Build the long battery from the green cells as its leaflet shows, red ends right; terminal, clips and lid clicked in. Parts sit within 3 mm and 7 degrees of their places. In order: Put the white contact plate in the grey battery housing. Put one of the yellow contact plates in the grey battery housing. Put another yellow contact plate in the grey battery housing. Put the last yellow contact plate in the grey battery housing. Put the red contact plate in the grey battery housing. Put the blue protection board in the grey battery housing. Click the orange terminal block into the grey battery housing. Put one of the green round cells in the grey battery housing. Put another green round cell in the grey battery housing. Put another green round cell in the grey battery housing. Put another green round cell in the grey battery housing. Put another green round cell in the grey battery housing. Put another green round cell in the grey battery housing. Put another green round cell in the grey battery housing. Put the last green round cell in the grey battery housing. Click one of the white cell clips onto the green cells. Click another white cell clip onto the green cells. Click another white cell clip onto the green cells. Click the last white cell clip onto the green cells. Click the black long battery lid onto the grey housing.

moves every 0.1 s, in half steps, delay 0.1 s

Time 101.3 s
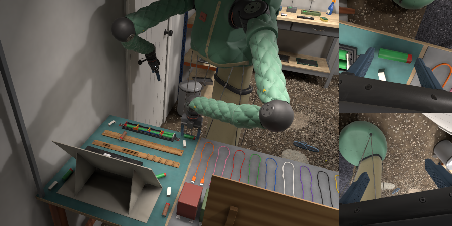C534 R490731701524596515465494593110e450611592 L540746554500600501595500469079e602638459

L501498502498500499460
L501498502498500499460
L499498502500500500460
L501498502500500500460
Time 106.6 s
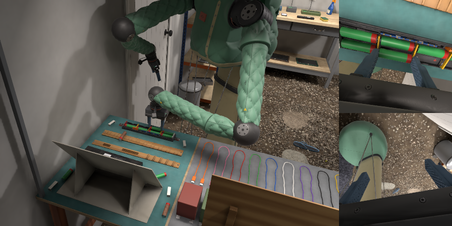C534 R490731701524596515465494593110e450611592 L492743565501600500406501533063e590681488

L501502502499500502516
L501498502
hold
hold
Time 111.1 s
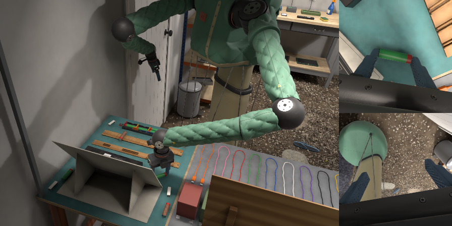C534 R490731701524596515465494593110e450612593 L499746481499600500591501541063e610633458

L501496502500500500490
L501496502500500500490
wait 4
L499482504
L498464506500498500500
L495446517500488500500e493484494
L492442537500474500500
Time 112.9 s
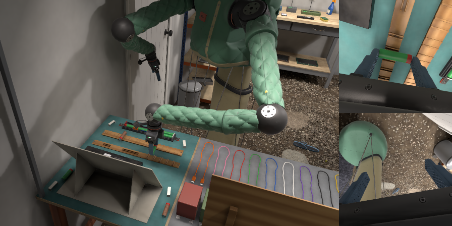C534 R490731701524596515465494593110e450611592 L489735516500600499521500598063e598645462

L471500619500412500500e439576550
L470500616499414502500e442578555
L471502619499414502500e442582563
L471500619500414500500e444582570
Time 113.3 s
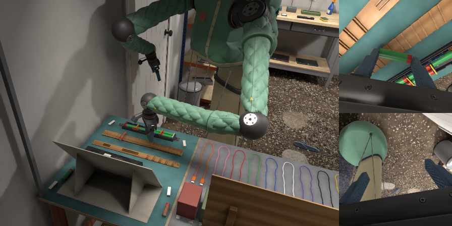C534 R490731701524596515465494593110e450611592 L483735540500600500461500592063e586660472

L472500606500420500500e448576571
L477502597500428500500e455570571
L482506578499442502500e465558561
L486506562499454502500
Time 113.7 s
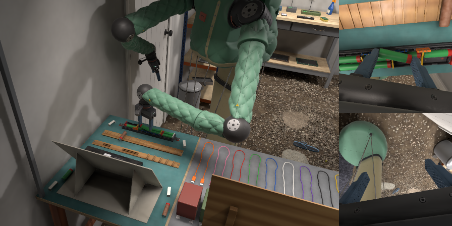C534 R490731702524596515465495593110e450611592 L477736562501600500417501556063e577676486

L491510541500470500500
L495512526500482500500
L497508510
hold
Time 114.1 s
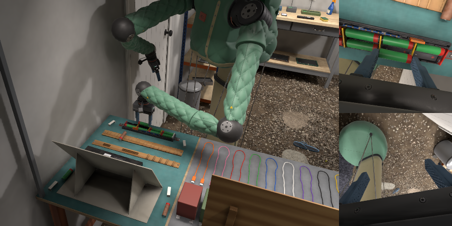C534 R490731701524596515465495593110e451611592 L475739571501600500406500534063e574683494

hold
hold
L501506502
L503516505
L503520505
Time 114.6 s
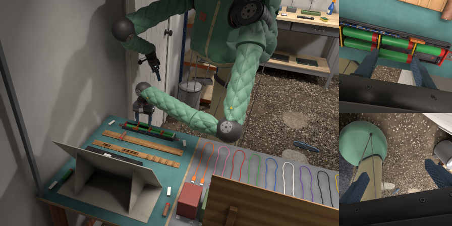C534 R490731701524596515465494593110e450611592 L475740571500600500406500534063e574684495

L501518502
hold
L499502502500498500516
hold
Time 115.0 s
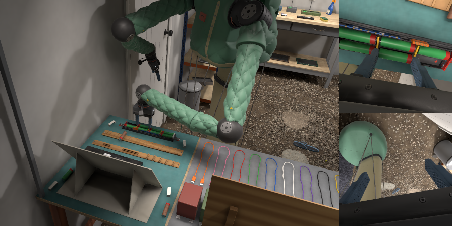C534 R490731701524596515465494593110e450611592 L475744572500600500406500534063e575685496

L501498502
hold
hold
hold
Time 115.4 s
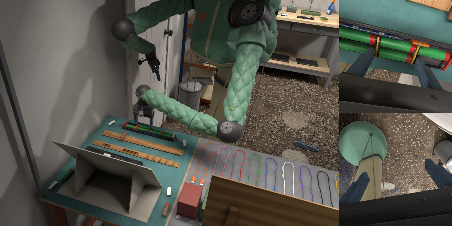C534 R490731701524596515465494593110e450611592 L475744572500600500406500533079e575685496

L499484502500500500460
L498470499498502499460
L486462484498510499460e475476485
L470466465497520497460e464464478
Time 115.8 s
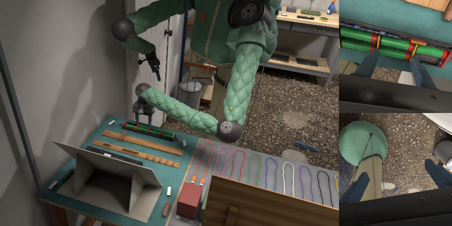C534 R490731701524596515465494593110e450611592 L474740571500600500406500534052e574684495

L448476439495532495460e449454474
L431484418494544492460e439448474
L420490404492550492500e434442475
L416492402489554493500e433440480
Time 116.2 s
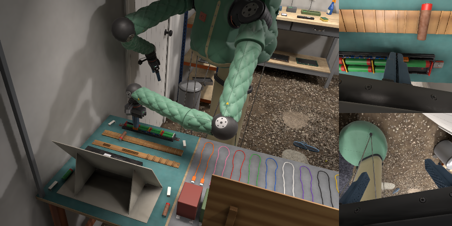C534 R490731701524596515465494593110e450611592 L463736557504600496418506556000e566676490

L418494404489552493500e436444485
L416492402489552495500e437446490
L415492399488552497500e438448492
L414492401488554497500e441450497
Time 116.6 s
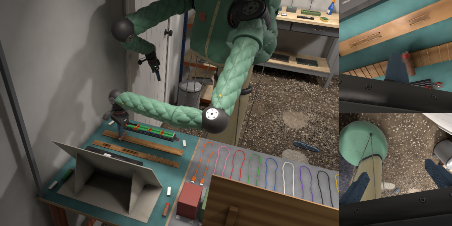C534 R490731701524596515465494593110e451611592 L445736536505599487444514582000e554664485

L412492401488554499500e442454501
L412490401487554501500e443456504
L419494408487550501500e448462507
L421492413489546503500e452468510
